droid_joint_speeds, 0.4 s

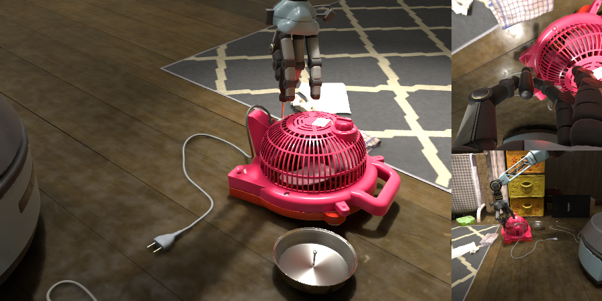R joints 2 93 52 54 113 -63 -54, 840 261 210, -8 -6 -100, 18 -98 4, 19, tips 0 -24 174, 30 96 176, 0 19 176, -30 96 176. Torso joints 132. Camera 544 -824 707, 12 84 -53, 99 -14 1

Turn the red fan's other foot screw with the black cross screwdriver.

[-0.05, 0.01, 0.04, 0.02, -0.25, -0.07, -1.51, 0.97, 0.000, 0.000, 0.000, 0.000, 0.000, 0.000, 0.000, 0.000, 0.000, 0.000, 0.000, 0.000, 0.000]
